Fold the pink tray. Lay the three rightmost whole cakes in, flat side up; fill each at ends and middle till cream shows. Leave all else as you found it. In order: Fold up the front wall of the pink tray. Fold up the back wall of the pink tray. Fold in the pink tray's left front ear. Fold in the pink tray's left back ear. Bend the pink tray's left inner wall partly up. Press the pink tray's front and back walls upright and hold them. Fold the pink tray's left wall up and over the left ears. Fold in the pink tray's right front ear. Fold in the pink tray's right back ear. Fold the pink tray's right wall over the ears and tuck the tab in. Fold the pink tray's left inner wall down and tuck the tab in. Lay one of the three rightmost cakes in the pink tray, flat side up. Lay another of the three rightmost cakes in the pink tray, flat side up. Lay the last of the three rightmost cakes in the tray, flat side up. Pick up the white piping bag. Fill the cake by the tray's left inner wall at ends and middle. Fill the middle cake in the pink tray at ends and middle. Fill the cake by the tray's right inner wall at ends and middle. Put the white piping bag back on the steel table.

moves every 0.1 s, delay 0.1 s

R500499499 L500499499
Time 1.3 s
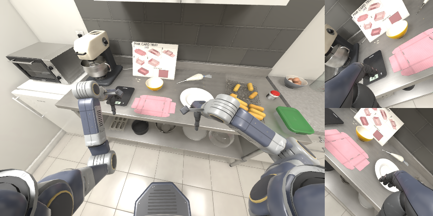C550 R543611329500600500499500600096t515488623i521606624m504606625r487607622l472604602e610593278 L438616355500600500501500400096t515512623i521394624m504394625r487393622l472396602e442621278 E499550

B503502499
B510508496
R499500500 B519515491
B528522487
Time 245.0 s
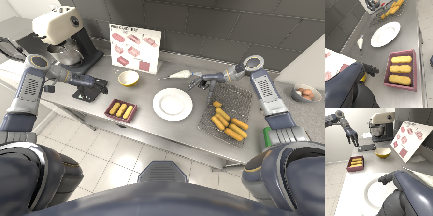C558 R550608340455577454429500571096t515488623i524604625m506606625r491540566l478539559e613592275 L409619348500600500406500467096t516513623i524394624m507393626r490460566l478461559e387585269 E500558

B501490446
B501489439
B500488433
B500487428
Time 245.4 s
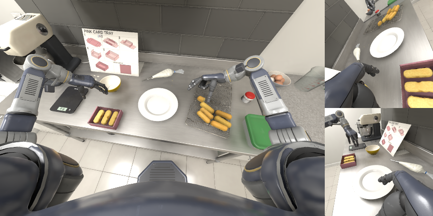C558 R550608340455577454429500571096t515488623i524604625m506606625r491540566l478539559e613592275 L409619348500600500406500467096t516513623i524394624m507393626r490460566l478461559e387585269 E500558

B501486424
B501486422
B501486422
B501486423
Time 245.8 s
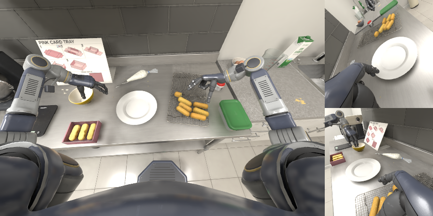C558 R550608340455577455429500571096t515488623i524604625m506606625r491540566l478539559e613592275 L409619348500600500406500467096t515513623i524394624m507393626r490460566l478461559e387585269 E500558

B501486425
B501487428
B501488433
B500490440
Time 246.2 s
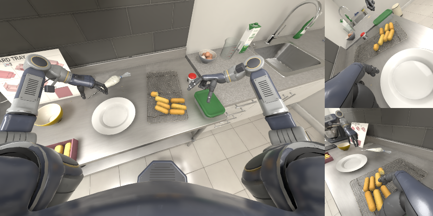C558 R550608340455577455429500571096t515488623i524604625m506606625r491540566l478539559e612592275 L409619348500600500406500467096t515513623i524394624m507393626r490460566l478461559e386585269 E500558

B500491447
B501492455
B501493464
B501495473
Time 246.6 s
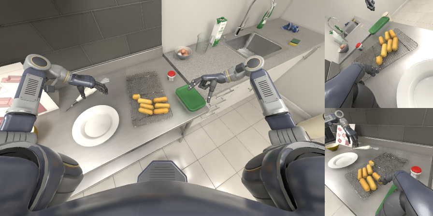C558 R550608340454577455429500571096t515488623i524604625m506606625r491540566l478539559e612593275 L409619348500600500406500467096t515513623i524394624m507393626r490460566l478461559e386585269 E500558

B500497483
hold
hold
hold
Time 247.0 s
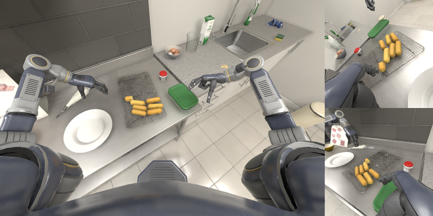C558 R549608340454576454429500571096t515488623i524604625m506606625r491540566l478539559e612592275 L408619348500600500406500467096t515513623i524394624m507393626r490460566l478461559e386585269 E500558

hold
hold
hold
hold
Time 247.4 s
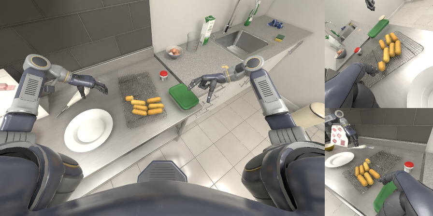C558 R550608340455577454429500571096t515488623i524604625m506606625r491540566l478539559e613592275 L409619348500600500406500467096t515513623i524394624m507393626r490460566l478461559e387585269 E500558

hold
hold
hold
hold
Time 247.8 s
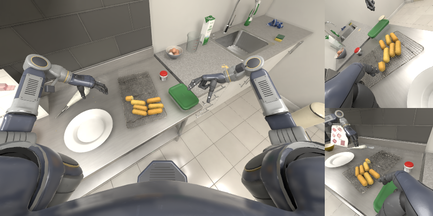C558 R550608340455577455429500571096t515488623i524604625m506606625r491540566l478539559e613592275 L409619348500600500406500467096t515513623i524394624m507393626r490460566l478461559e387585269 E500558

R501502499t500502501i500499500m500499500 L500499500500499500500t500497501i500502501m500501500
R501514499t500511501i500491500m500491500 L495499502500492500500t500493501i500507501m500505499
R501528499t500513501i500490500m500488500 L488500506500484500500i500506501m500505500
R501534499t500513500i500492499m500488500 L478501511500472500500i500504500m500505500
R501532499t500511500i500491499m500488500 L470501516500462500500t499495501i500497499m500502500e498504487
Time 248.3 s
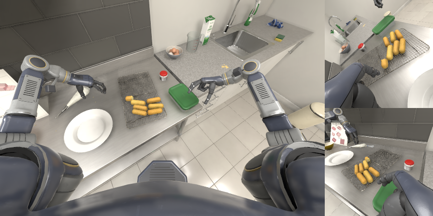C558 R550612340455577454429500571088t515495624i523596626m506600625r491540566l478539559e611595274 L407619349500600500409500459094t516508624i523400626m507397625r490460566l478461559e386586267 E500558

R501519499t500513500i500489500m500488500 L468501518501458500500t500490502i500499499m500505500r500500498l501500498e497502487
Rt500515500i500488500m500488500 L468501518501457501500t500501500i501496498m500501500r499500500l501500500
Ri500488500m500488500 L467500518500457501500i501496498r500500501
Rt500507499i500496500m500496499 L468500518500457500500i501495498r500500501
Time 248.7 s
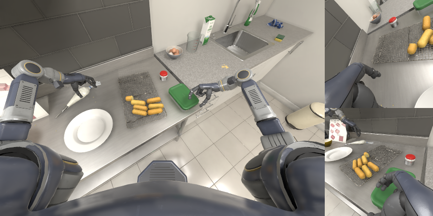C558 R550623340455577454429500571059t515511624i523584625m506585625r491540566l478539559e609599272 L394620357500600500446500416081t515500625i523405627m506401625r490460565l479461558e386587262 E500558

Rt500499500i500498500m500498500 L468501518501457500500i500495498l500500501
R500500499t500504500i500497500m500496500 L468501519501457501500i500496498e500493511
Rt501517497i499489499m500489498r499500498l500500498 L468501519500457501500i500496498e500488519
Rt500503500i500498500m500498500r499500500l501500500 L467500518500457501500i500496498
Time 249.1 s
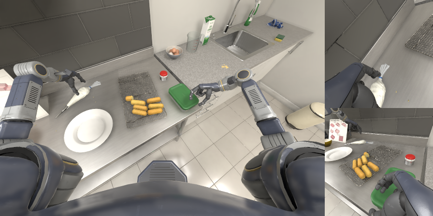C558 R550623340455577455429500571043t515518624i523576625m506577625r491540566l478539559e609599272 L378621366501600500516499401088t515506624i523405627m507401625r490460566l479461560e386586264 E500558

Rt500496500r500500501 L468501518500457501500i500496498
L469503518500458501500i501496498
Rt500495501l500500501 L473519516500463501500i501496498
L478533513500470501500i501495498
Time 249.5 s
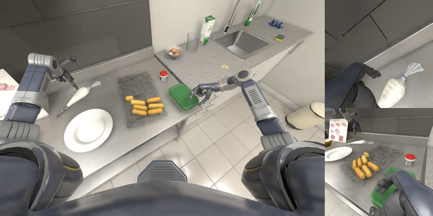C558 R550623340455577455429500571036t515523624i523573625m506574625r490540566l479539559e609599272 L365622374501600500567499426088t515506624i523405627m507401625r490460566l479461560e389581278 E500558

L488535506500483501500i500495498e517500524
L497528501500494501500
L500516498500499501500i500496498
Li500496498
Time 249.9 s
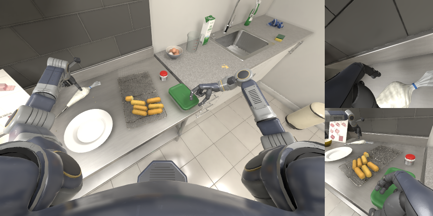C558 R550623340455577454429500571040t515519625i523574625m506574625r490541566l479539560e609599271 L357636378501600500589499455088t515506624i523405627m507401625r490460566l479461560e396581287 E500558

L501499498i500496498
Li501496498
L501501499i501496498
L501510497500502500500i501496498
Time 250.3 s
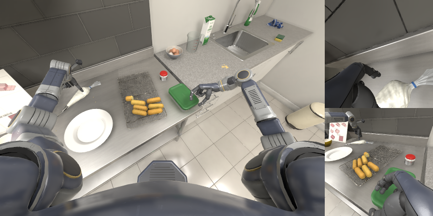C558 R550623340455577455429500571040t515519625i523574625m506574625r490541566l479539560e609599272 L357638378500600500589500454088t515506624i523405627m507401625r490460566l479461560e396582288 E500558

L502520494500504500500i500496498
L501525495i500496498
L500525497i500495498
L501522499i500495498
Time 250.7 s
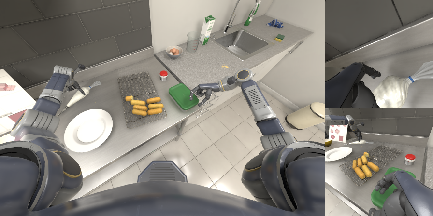C558 R550623340455577454429500571040t515519625i523574625m506574625r490541566l479539560e609599272 L357644377500600500587500451088t515506624i523405627m507401625r490460566l479461560e397585286 E500558

L501516499
L501508499
L501502498i501496498
Li501496498
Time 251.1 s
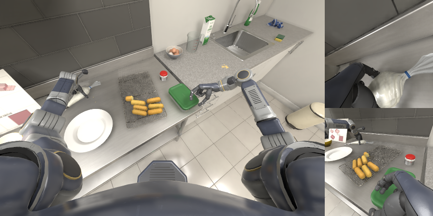C558 R550623340455577454429500571040t515519625i523574625m506574625r490541566l479539560e609599272 L357653377500600500587500451088t515506624i523405627m507401625r490460566l479461560e399588288 E500558

Li501496498
Li500495497
Li500494496
Lt500494500i500497498m500505500
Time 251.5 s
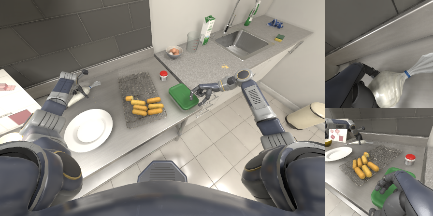C558 R550623340455577455429500571040t515519625i523574625m506574625r490541566l479539560e609599272 L357653377500600500587500451089t515506624i524403627m507401625r490460566l479461560e399588288 E500558

Li500505500
Lt500495500i500509501m500505500
Lt500495500i500507500m500505500
Lt500494500i500505500m500505500
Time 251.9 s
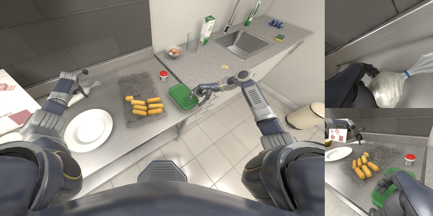C558 R550623340455577454429500571040t515519625i523574625m506574625r490541566l479539560e609599272 L357653377500600500587500451079t515500624i524406625m506405625r490460566l479461560e399588288 E500558

Li500506500m500505500
Lt500495500i500506500m500505500
Lt500495500i500506500m500505500
Lt500495500i500506500m500505500
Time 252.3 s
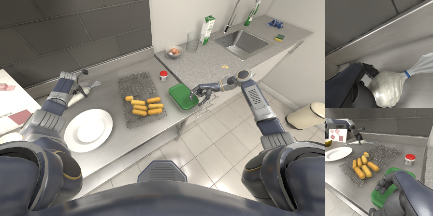C558 R550623340455577454429500571040t515519625i523574625m506574625r490541566l479539560e609599272 L357653377500600500587500451068t515495624i524412625m506412625r490460566l479461560e399588288 E500558

Lt500495500i500506500m500505500
Lt500495500i500506500m500505500
Lt500495500i500505500m500505500
Lt500495500i500505500m500505500
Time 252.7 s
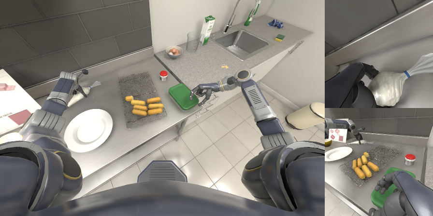C558 R550623340455577454429500571040t515519625i523574625m506574625r490541566l479539560e609599272 L357653377500600500587500451058t515491624i524418625m506417625r490460566l479461560e399588288 E500558

Lt500495500i500505500m500505500
Lt500495500i500505500m500505500
Lt500495500i500505500m500505500
Lt500495500i500505500m500506500
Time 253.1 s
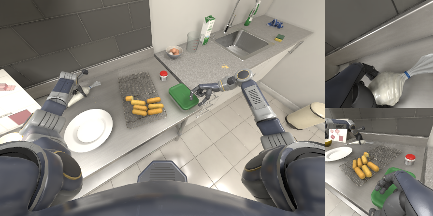C558 R550623340455577455429500571040t515519625i523574625m506574625r490541566l479539560e609599272 L357653377500600500587500451052t515488624i524421625m507422626r490460566l479461560e399588288 E500558

Lt500499500i500505500m500506500
Li500505500m500506500
Li500505500m500506499
Lt500499500i500506500m500506499
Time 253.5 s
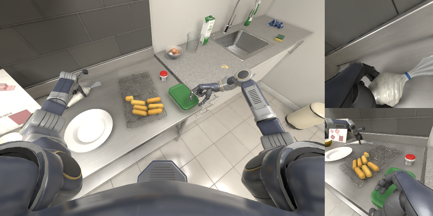C558 R550623340455577455429500571040t515519625i523574625m506574625r490541566l479539560e609599272 L357653377500600500587500451048t515488624i524424625m507426626r490460566l479461560e399588288 E500558

Li499506500m500506500
Li499506500m500506500
Li500507500m500506500
Li500507499m500507499
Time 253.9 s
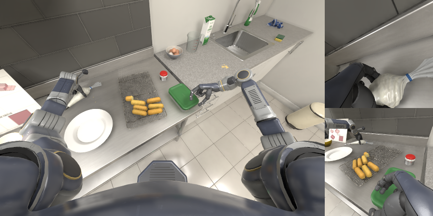C558 R550623340455577455429500571040t515519625i523574625m506574625r490541566l479539560e609599272 L357653377500600500587500451044t515490624i524429626m507432626r490460566l479461560e399588288 E500558

Li500507499m499507499
Li500507499m499507499
Lm500507499
Li500505500m500507499
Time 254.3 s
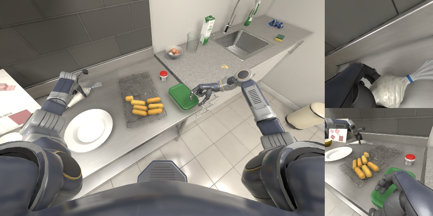C558 R550623340455577455429500571040t515519625i523574625m506574625r490541566l479539560e609599272 L357653377500600500587500451039t515491624i524435625m506437626r490460566l479461560e399588288 E500558

Li499505500m500507499
Li499506500m500502499
Li499507499
Li500508499
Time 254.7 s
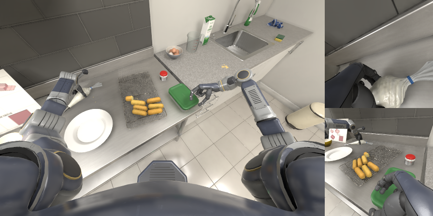C558 R550623340455577455429500571040t515519625i523574625m506574625r490541566l479539560e609599272 L357653377500600500587500451037t515491624i524439626m507440626r490460566l479461560e399588288 E500558

Lt500495500i500503499
Lt501490500i499504499m499504499r500500499l500500499
Li499504498m499505498r500500497l500500497
Lt501490500
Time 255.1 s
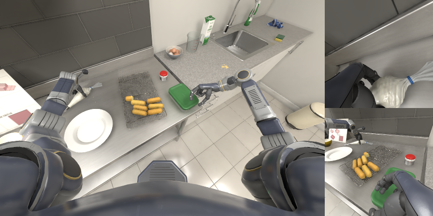C558 R550623340455577455429500571040t515519625i523574625m506574625r490541566l479539560e609599272 L357653377500600500587500451034t515490624i524441626m506440626r490460566l479461559e399588288 E500558

Li499505499m500505499r500500497l501500497
Lr500500497
Lt501491499i499505499l500499498
Lt501490499i499506498m500505498r500499498
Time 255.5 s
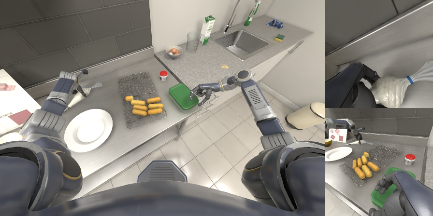C558 R550623340455577455429500571040t515519625i523574625m506574625r490541566l479539560e609599272 L357653377500600500587500451031t515488625i524442626m507442626r490460561l479460555e399588288 E500558

Ll500499499
hold
L500498499r500499499
L500496499i499505499m499505499
L501494499
L501491499i499505499
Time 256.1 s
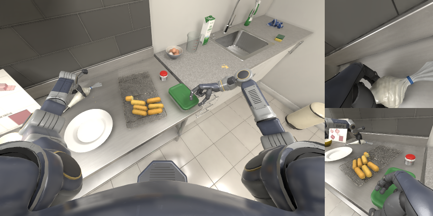C558 R550623340455577454429500571040t515519625i523574625m506574625r490541566l479539560e609599272 L357652377500600500587499451029t515487624i524444626m506443626r490459560l479459554e399588288 E500558

L500490499t500490499i499506498m500505498
L500491499
hold
Lm500504499
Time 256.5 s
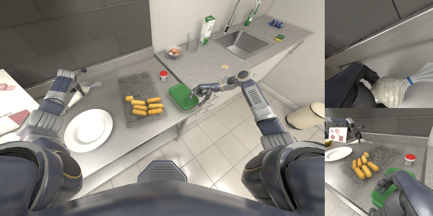C558 R550623340455577454429500571040t515519625i523574625m506574625r490541566l479539560e609599272 L357649377500600500587500451024t515484624i524446625m507445625r490459560l479459554e398587287 E500558

L501497499
Lt501492500i499505499
hold
L500498498m499504499
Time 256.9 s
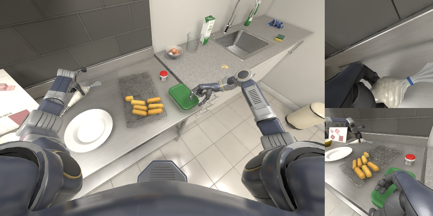C558 R550623340455577454429500571040t515519625i523574625m506574625r490541566l479539560e609599272 L357649377500600500587500451023t515484624i524446626m507446626r490459560l479459554e398587287 E500558

Lt501491499i499506498m499505498
L501496498
L501493499i499506499
L501485499
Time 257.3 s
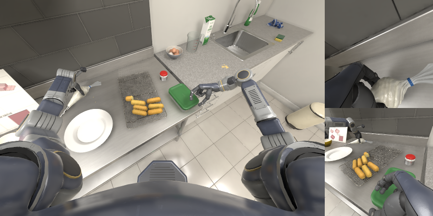C558 R550623340455577454429500571040t515519625i523574625m506574625r490541566l479539560e609599272 L357648377500600500587500451021t515483624i524448626m506447626r490459560l479459554e398587287 E500558

L501477499t501491499m500505498e494490499
L501470498t501490499i499506498e492488498
L502465497e492488498
L507461496501502498500e491489495
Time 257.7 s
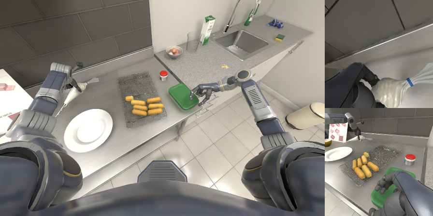C558 R550623340455577454429500571040t515519625i523574625m506574625r490541566l479539560e609599272 L357638377500600500587500451019t515483625i524449626m507448625r490459560l479459554e395584285 E500558

L515460494502504495500e490492491
L525462492503506491500i498505498e490495488
L536467488503508488500m499505499e491500485
L542471486504509487500e493504484
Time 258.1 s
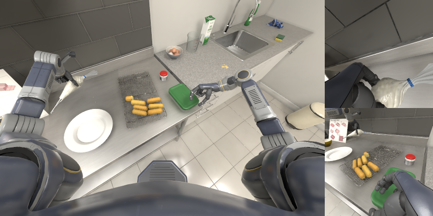C558 R550623340455577454429500571040t515519625i523574625m506574625r490541566l479539560e609599272 L366622375510599504583494445019t515483625i524449626m507448625r490459560l479459554e390581280 E500558

L544474486505510485500e495507485
L544474486505511485500t501489499m500504498e497507488
L544474487505511485500e499507491
L545474487505510484500i499505498e501507494
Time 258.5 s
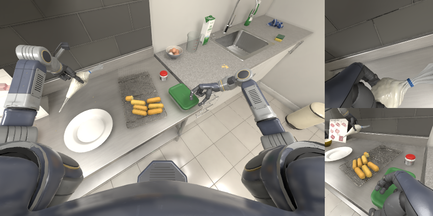C558 R550623340455577454429500571040t515519625i523574625m506574625r490541566l479539560e609599272 L386610369531595508572482432018t515482625i524449626m506449626r490459560l479459554e388583273 E500558

L545475486504510484500i499506498m499504498e502507496
L545474487504510485500m499505498e503508498
L544475487505510485500e504508499
L545477487505511485500e505510499
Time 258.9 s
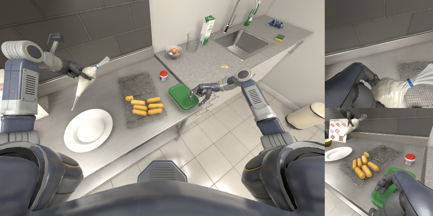C558 R550623340455577454429500571040t515519625i523574625m506574625r490541566l479539560e609599272 L406598364553585508555473421017t514482625i525450626m506449626r490459560l479459554e388587270 E500558

L546479486505511485500t501489499e507512500
L547482486505511484500e510515501
L548486486505511484500e512518500
L549490486505511484500m500505498e515521500
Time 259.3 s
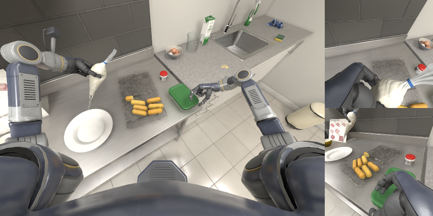C558 R550623340455577454429500571040t515519625i523574625m506574625r490541566l479539560e609599272 L427590358572570504535470411017t514482625i525450626m506450626r490459560l479459554e391593269 E500558

L550493486506512483500e518523499
L550495486506512483500e520524498
L550496486506511484500t502488499e522524498
L551496486506511484500e524523499
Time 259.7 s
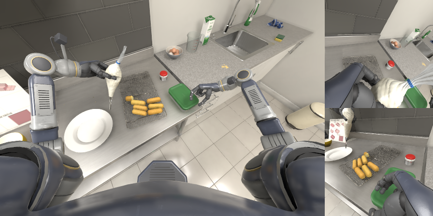C558 R550623340455577454429500571040t515519625i523574625m506574625r490541566l479539560e609599272 L450586352587550495511472405017t514482625i525450626m507450626r490459560l479459554e399603268 E500558

L551495486505512484500m499505498e525522499
L551495487505512483500t502488498m499506498e526520499
L551496487506511483500i498506498e526519498
L550496486506511484500
